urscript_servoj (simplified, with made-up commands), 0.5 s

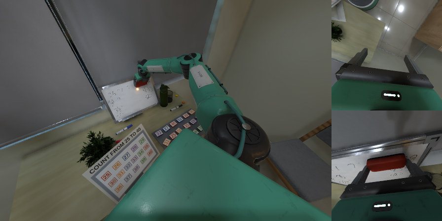R joints 93 50 -112 56 -89 46 25, 802 -569 976, 48 -13 -87, -25 -97 0, 107. L joints 154 65 -134 93 114 -105 21, 504 498 1304, 0 0 -100, 0 100 0, 110. Torso joints 690. Base. Head -50 45. Camera 107 -61 1484, 45 -54 -71, -77 -64 0
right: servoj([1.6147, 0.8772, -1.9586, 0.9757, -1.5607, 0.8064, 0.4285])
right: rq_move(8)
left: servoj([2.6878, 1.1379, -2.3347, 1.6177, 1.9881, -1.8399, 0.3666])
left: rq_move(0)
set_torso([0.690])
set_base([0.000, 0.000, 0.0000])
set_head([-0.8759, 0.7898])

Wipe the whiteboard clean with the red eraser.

right: servoj([1.5799, 0.9166, -1.9253, 0.9226, -1.5146, 0.7925, 0.3165])
right: rq_move(47)
left: servoj([2.6852, 1.1347, -2.3347, 1.6155, 1.9890, -1.8384, 0.3664])
set_base([0.000, 0.000, 0.0004])
